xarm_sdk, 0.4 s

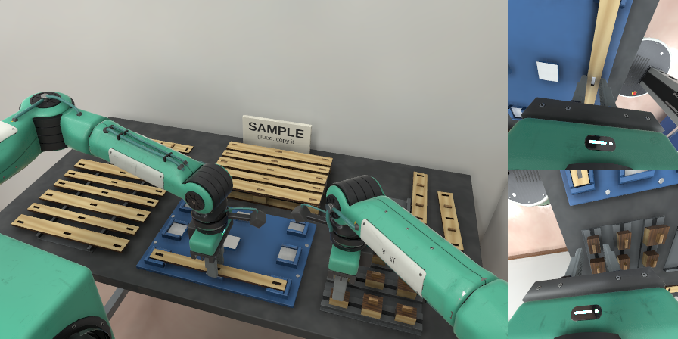R 489 -369 62, -1 0 -100, 99 12 -1, 39. L 459 -115 30, 0 0 -100, -99 -11 0, 24. Base. Camera -54 -440 731, 73 33 -60, 40 -91 -1
right.set_servo_cartesian([488.8, -368.8, 61.5, -179.4, -0.2, 96.7])
right.set_gripper_position(298)
left.set_servo_cartesian([459.5, -114.9, 29.7, -179.9, 0.0, -83.6])
left.set_gripper_position(184)
base.move(0.0, 0.0, 0.0)

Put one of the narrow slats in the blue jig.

right.set_servo_cartesian([488.8, -368.9, 61.5, -179.3, -0.2, 96.7])
left.set_servo_cartesian([459.0, -114.3, 25.8, -180.2, -0.3, -83.7])
left.set_gripper_position(300)
base.move(0.1, 0.1, 0.0)
